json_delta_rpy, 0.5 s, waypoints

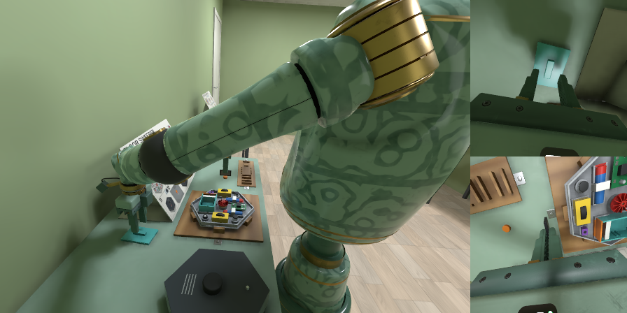R 411 -185 110, -1 0 -100, -34 94 0, 4. L 533 179 50, 0 0 -100, 25 -97 0, 36. Base. Camera 81 569 512, 33 -86 -38, -92 -38 6

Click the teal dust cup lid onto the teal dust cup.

{"right": {"position": {"x": -8.7, "y": 137.1, "z": -4.0}, "rotation": {"roll": 0.1, "pitch": 0.0, "yaw": 0.1}, "grip": 0.00}, "left": {"position": {"x": -0.1, "y": -0.1, "z": 0.0}}, "base": {"forward": 0.0, "left": 0.3, "turn_left": 0.0}}
